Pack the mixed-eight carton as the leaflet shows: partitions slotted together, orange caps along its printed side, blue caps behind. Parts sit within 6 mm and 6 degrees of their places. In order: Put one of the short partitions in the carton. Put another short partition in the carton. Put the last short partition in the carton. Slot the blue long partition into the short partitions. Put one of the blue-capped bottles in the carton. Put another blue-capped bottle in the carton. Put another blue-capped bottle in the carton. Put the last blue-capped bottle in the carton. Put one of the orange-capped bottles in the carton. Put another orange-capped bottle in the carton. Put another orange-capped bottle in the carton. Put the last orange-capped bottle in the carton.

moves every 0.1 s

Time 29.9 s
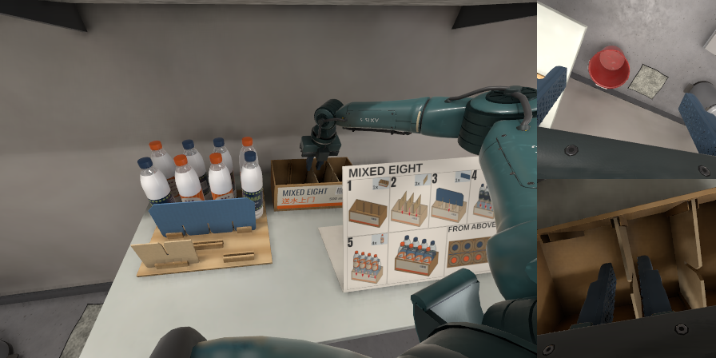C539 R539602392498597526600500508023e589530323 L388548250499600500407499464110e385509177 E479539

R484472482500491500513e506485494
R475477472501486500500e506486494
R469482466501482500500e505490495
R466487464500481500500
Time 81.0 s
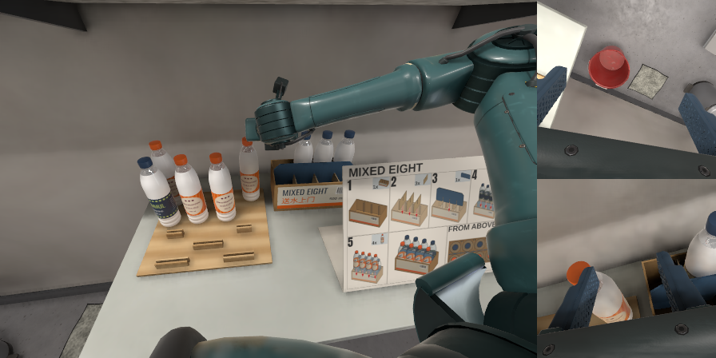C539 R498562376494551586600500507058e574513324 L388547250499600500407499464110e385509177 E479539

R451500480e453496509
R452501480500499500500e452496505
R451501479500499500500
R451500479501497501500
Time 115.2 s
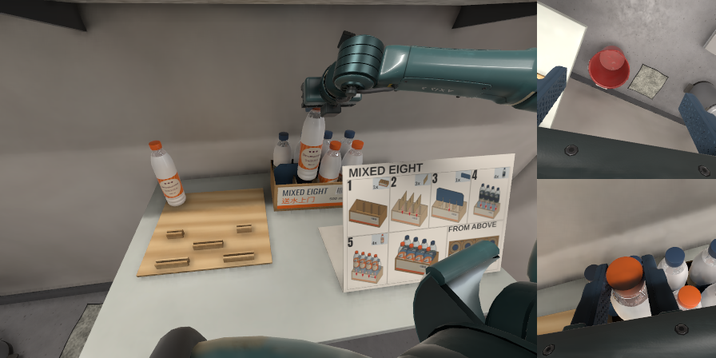C539 R531545381494557582600500507031e604516308 L388548250499600500407499464110e385509177 E479539

R500511500
R500518499
R500523499
R500528499
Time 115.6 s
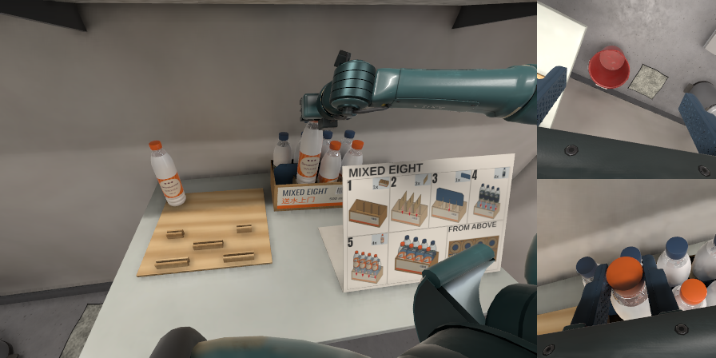C539 R531554381494557582600500507031e605519308 L388548250499600500407499464110e385509177 E479539

R500532499499500500500e500507503
R500535499e498507504
R500533499e497508505
R500528498e498507504
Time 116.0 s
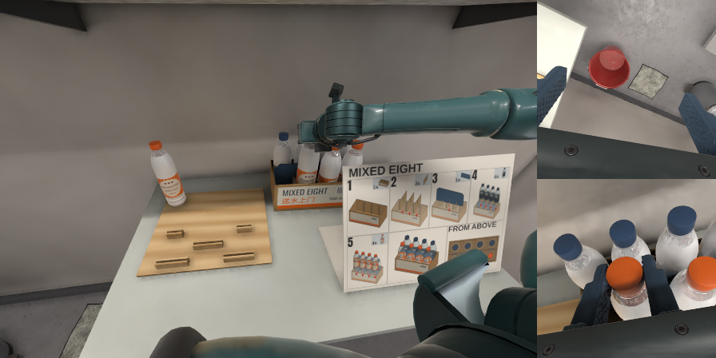C539 R531569381494557582600500507031e604523310 L388548250499600500407499464110e385509177 E479539

R500521498
R500513499
R500507500
R500503500
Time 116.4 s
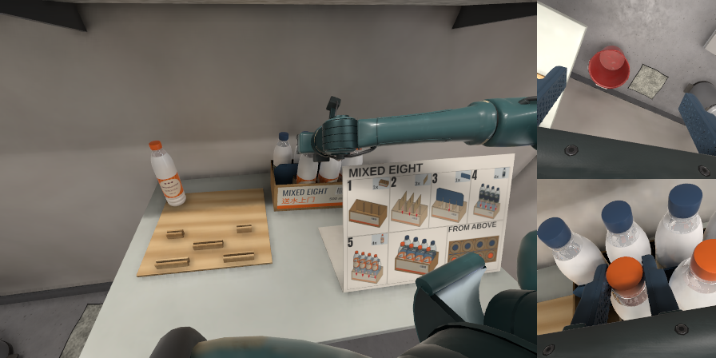C539 R531574381494558581600500507031e604525311 L388548250499600500407499464110e385509177 E479539

R500500499
hold
hold
R500500500500500500520
R500499500
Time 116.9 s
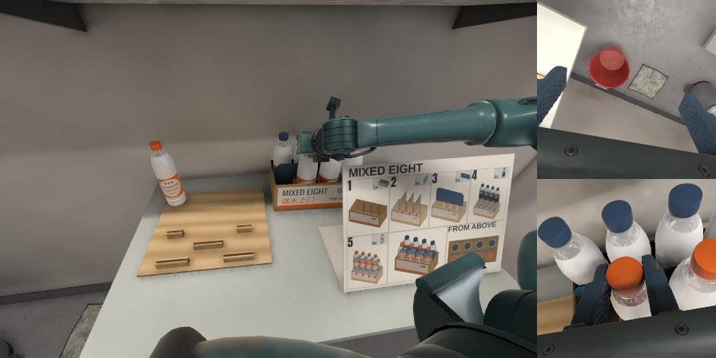C539 R531574381494557582600500507031e604525312 L388548250499600500407499464110e385509177 E479539

R500498500
R501496499
R502490494
R500483488
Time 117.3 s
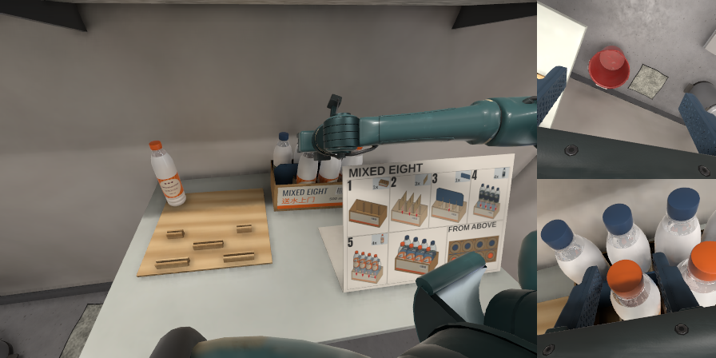C539 R531573380494558582600500507051e605525311 L388548250499600500407499464110e385509177 E479539

R491477485500496500500
R478475486500492500507
R461481489499488500500e485483508
R447488493499486500500e473480516
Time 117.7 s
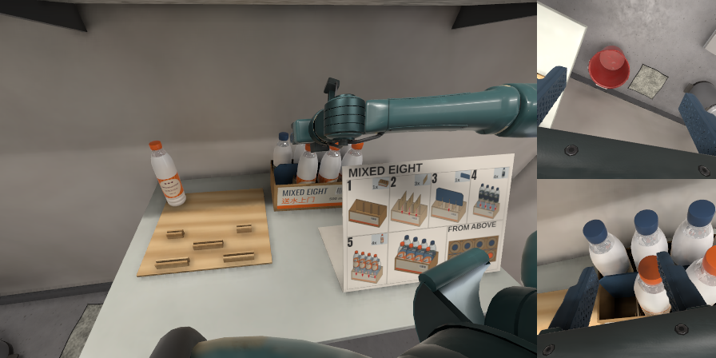C539 R522563374486558580598500518058e603521311 L388548250499600500407499464110e385509177 E479539

R441493496499487500500e466481520
R441496497499489500500e460485521
R442497497499491500500e456487520
R443498498500494500500e453490519
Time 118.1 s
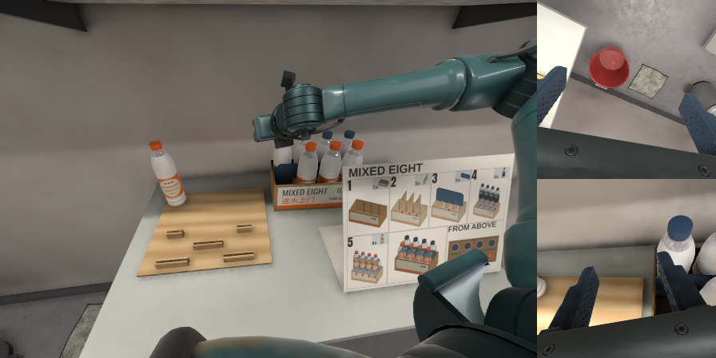C539 R497561372473559576594500533058e586513320 L388548250499600500407499464110e385509177 E479539

R444498499500496500500e450492516
R443499499500497500500e448493513
R444499499
R444498499
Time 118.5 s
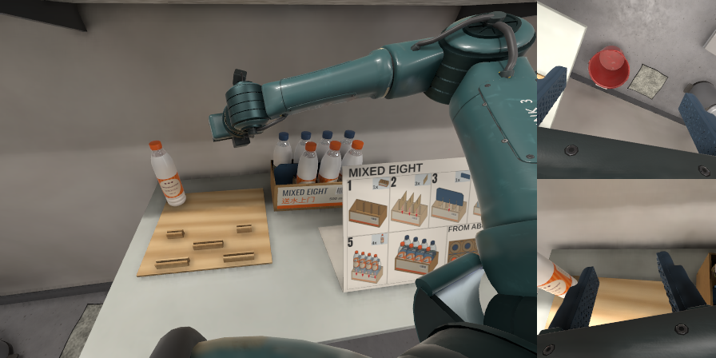C539 R476561372470559575593500537058e563511326 L388548250499600500407499464110e385509177 E479539

R445499499500499500500
R444499499e447502499
R444500499e446505496
R445500499501499501500e447507493
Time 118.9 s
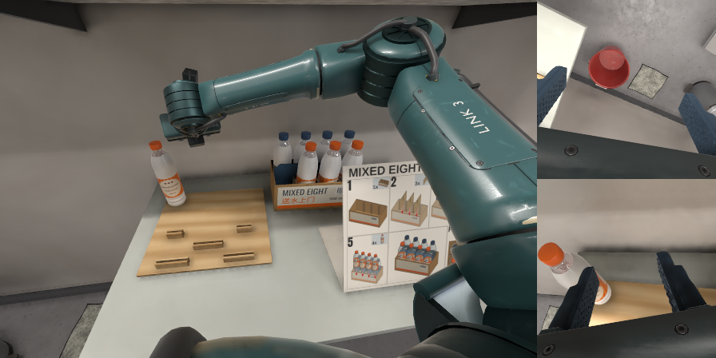C539 R449560371469560574592500538058e540512326 L388548250499600500407499464110e385509177 E479539

R445502500502499501500
R447502500502498501500
R454502499
R467501500501499500500
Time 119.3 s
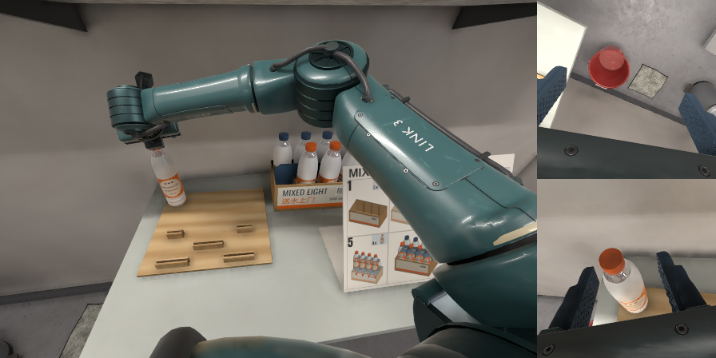C539 R427561370467558574592500540058e520518321 L388548250499600500407499464110e385509177 E479539

R483500501501499500500
hold
hold
hold
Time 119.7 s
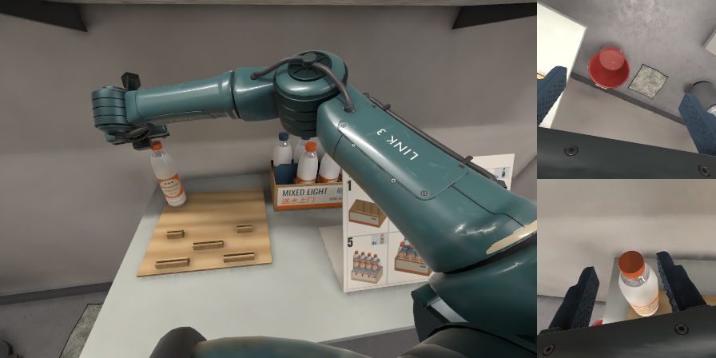C539 R423561371467558575591500541058e515519319 L388548250499600500407499464110e385509177 E479539

hold
hold
hold
R501501501
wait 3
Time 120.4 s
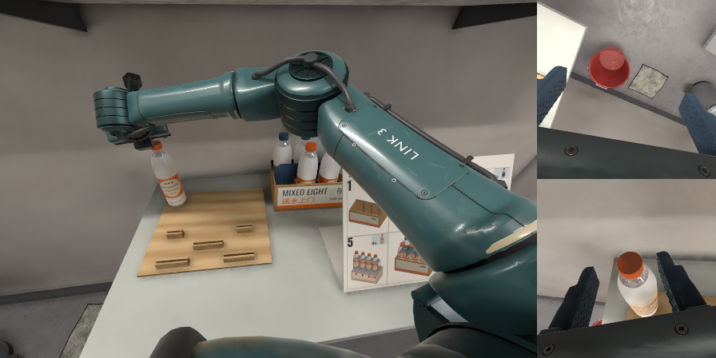C539 R423562371467558575591500541058e515519319 L388548250499600500407499464110e385509177 E479539

R499506504500500500496
R497513508
R494520513
R493523516
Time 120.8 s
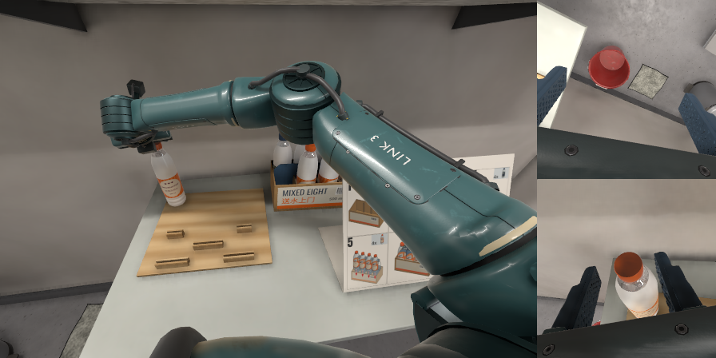C539 R422565373467558575591500541054e513523319 L388548250499600500407499464110e385509177 E479539

R494521515
R496515510501500500460
R498508505501500500460
R499504502500500500460
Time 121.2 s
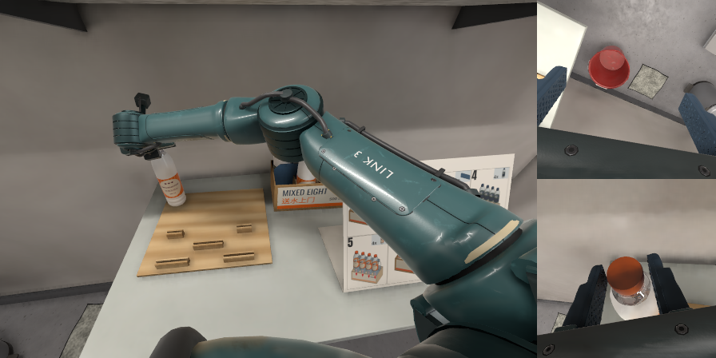C539 R420573378467557575591500541041e510529318 L388548250499600500407499464110e385509177 E479539

R499501501500500500464
hold
hold
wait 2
R500491500
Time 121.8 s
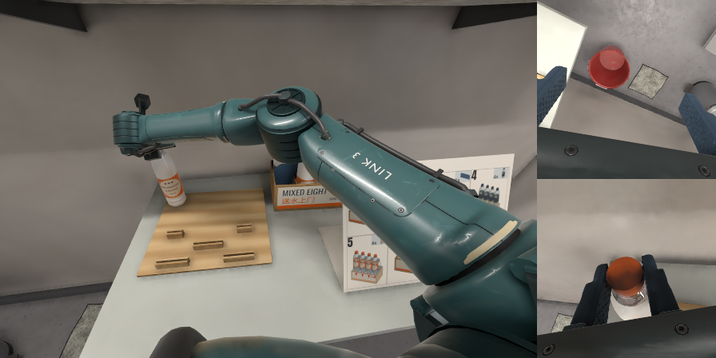C539 R419573379467557575591500541031e510529318 L388548250499600500407499464110e385509177 E479539

R503482500
R516474500500501501500
R531473499
R543474499501501501500e544471515
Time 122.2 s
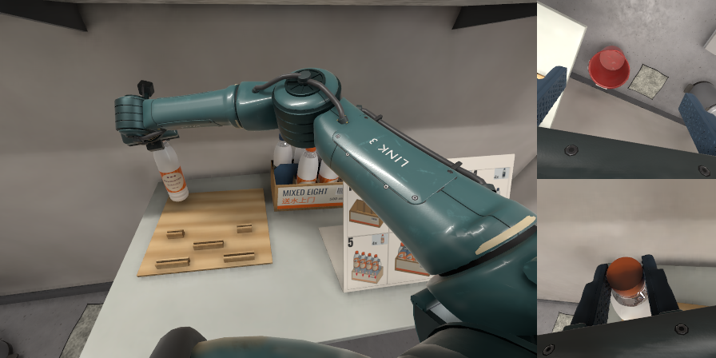C539 R426566378467558575592500540031e517523321 L388548250499600500407499464110e385509177 E479539

R549477499501502500500e548471512
R552479498
R553480498500502500500
R554481498500503501500
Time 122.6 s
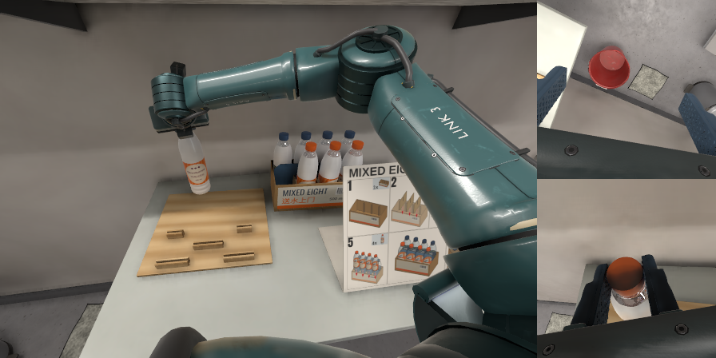C539 R447557378469558575593500538031e539513326 L388548250499600500407499464110e385509177 E479539

R553482498501503501500
R554483498501504500500e549487497
R554485497501506500500e545488494
R555485497500510500500e540490492
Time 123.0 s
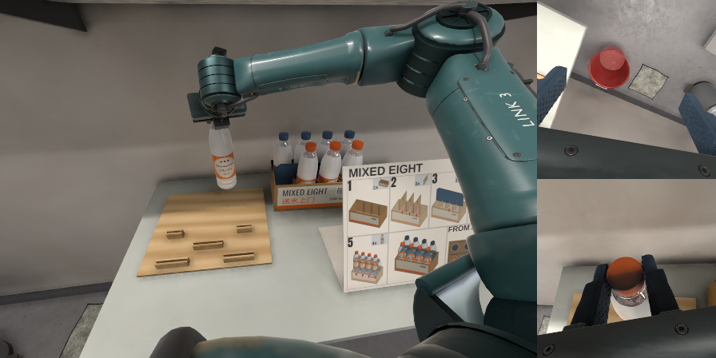C539 R470551377474558577595500532031e559508325 L388548250499600500407499464110e385510177 E479539

R555484498500513501500e537491490
R555483499501513501500e537493489
R556485499501511500500e539497488
R556488499500509500500e541501486
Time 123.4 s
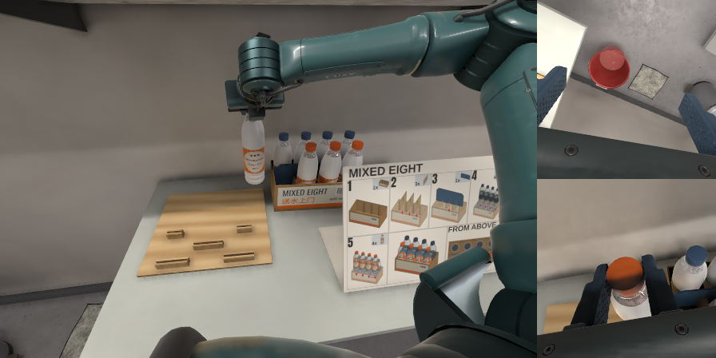C539 R493545376487558581599500516031e575505320 L388548250499600500407499464110e385510177 E479539

R553491499500508500500e539504486
R543494499501506500500e532506488
R530498500501503500500e523506491
R515499500
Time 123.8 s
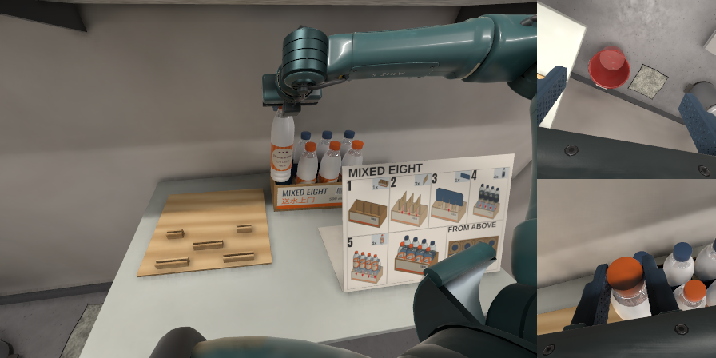C539 R511544376494558582600500508031e589508315 L388548250499600500407499464110e385510177 E479539

R504498500500501501500
R500498499
hold
hold
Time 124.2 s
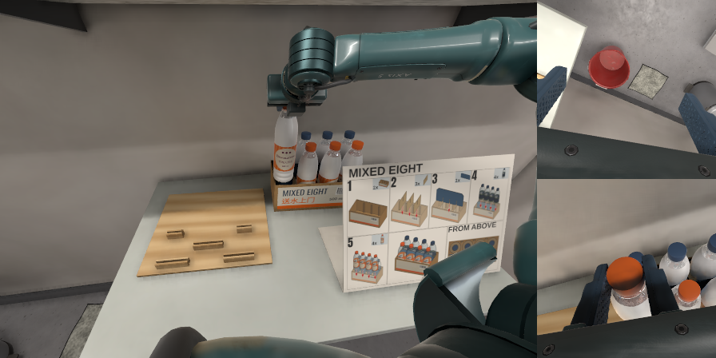C539 R513543376494558581600501507031e590508315 L388548250499600500407499464110e385510177 E479539

R502501503
R503504506
R503505506
R502504504
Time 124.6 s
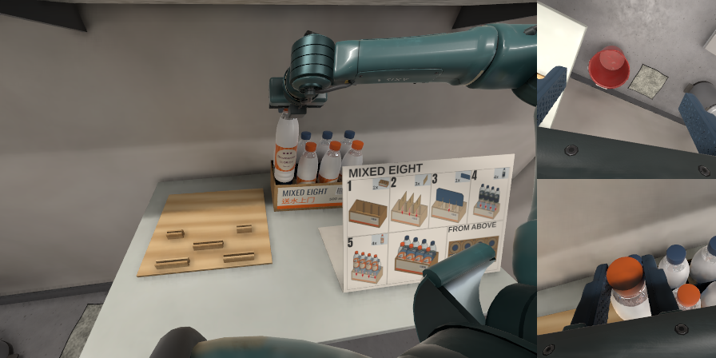C539 R514545379494558581600501507031e590509315 L388548250499600500407499464110e385510176 E479539

R501506502
R501512500
R500518499
R500523499
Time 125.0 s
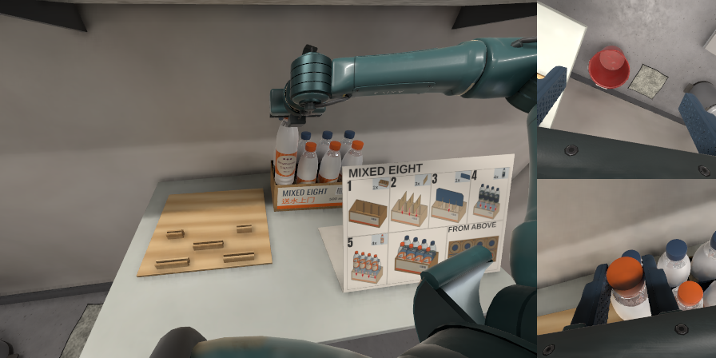C539 R514552379494557582600501507031e590512316 L388548250499600500407499464110e385510177 E479539

R500528499500500499500e497508505
R500532499e497509505
R500534499e496511506
R500534499e496512507
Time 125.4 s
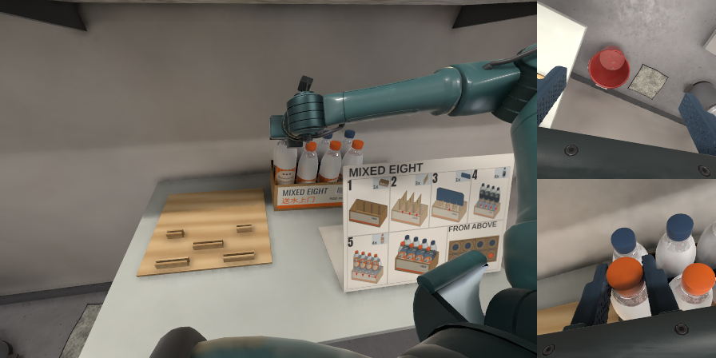C539 R514566379494557582600500507031e589516319 L388547250499600500407499464110e385509177 E479539

R499528499e496510506
R500521499e497508504
R500513499e498506503
R500507499e499503502
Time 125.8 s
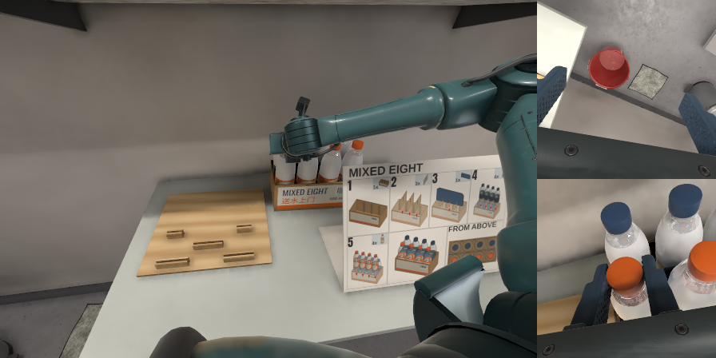C539 R514574379494557582600500507031e588520321 L388548250499600500407499464110e385510177 E479539

R500503499e499501501
Re500501500
hold
R501502500
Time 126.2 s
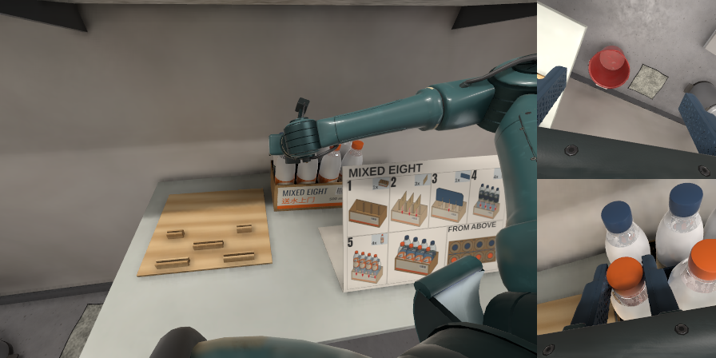C539 R514574379494557582600500507031e588520321 L388548250499600500407499464110e385510177 E479539

R501503500500500500520
R501502500
R501501501
R500497501
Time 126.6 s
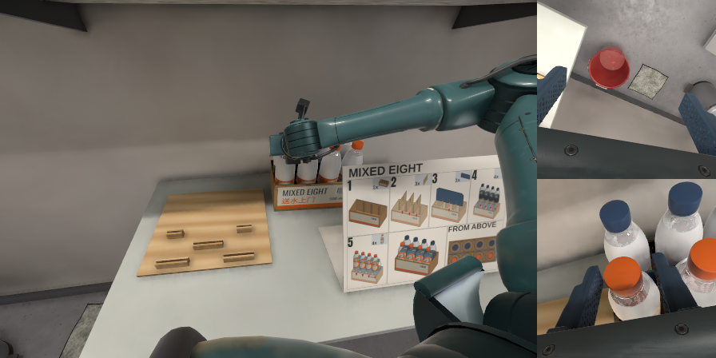C539 R514575379494557582600500507049e588520321 L388548250499600500407499464110e385510177 E479539

R500496499
R500493496
R501488492
R501476487
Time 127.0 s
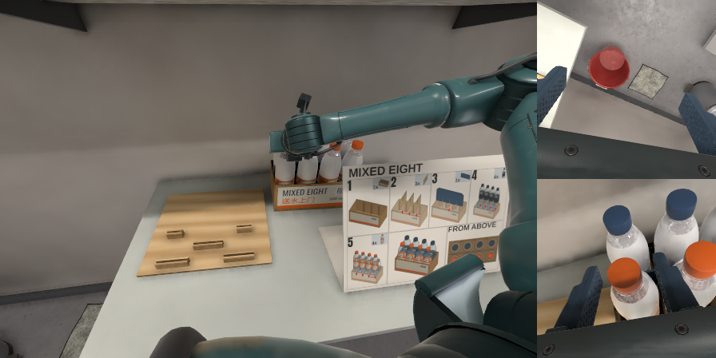C539 R514571377495557582600500507051e589519320 L388548250499600500407499464110e385509177 E479539

R501466482499500501519e507484490
R501461481e507482489
R501462483500500500500e506484489
R501471487e504488492
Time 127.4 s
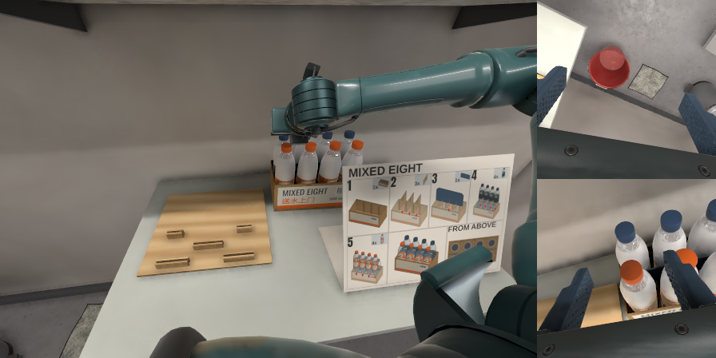C539 R514556370494557582600500507070e592513316 L388548250499600500407499464110e385510177 E479539

R500479491
R500489495
hold
R500500500
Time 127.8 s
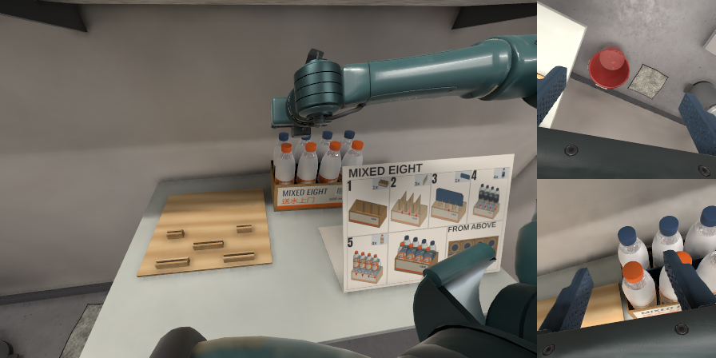C539 R515551368494557582600500507070e593510314 L388548250499600500407499464110e385510177 E479539

hold
hold
hold
hold
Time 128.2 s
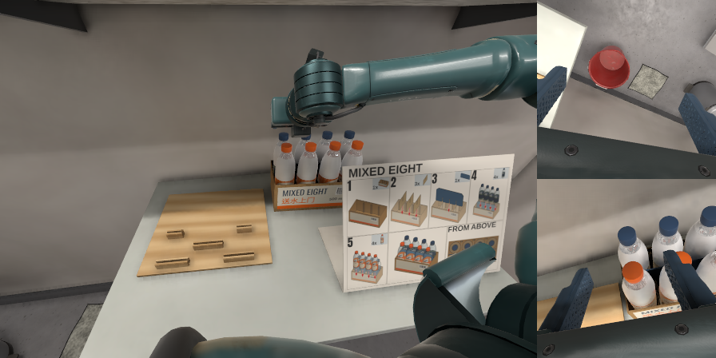C539 R515551368494557582600500507070e593510314 L388548250499600500407499464110e385510177 E479539

hold
hold
hold
hold
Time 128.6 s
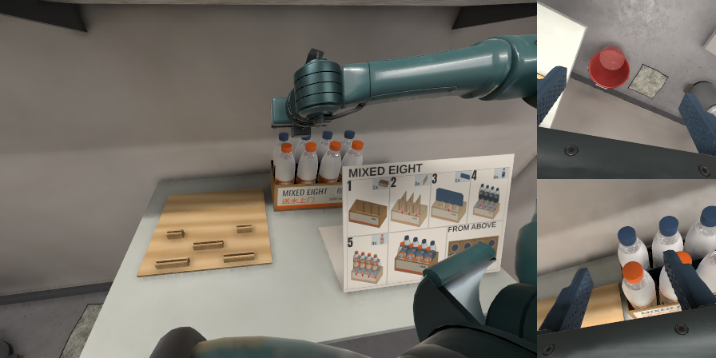C539 R515551368494557582600500507070e593510314 L388548250499600500407499464110e385510177 E479539

done
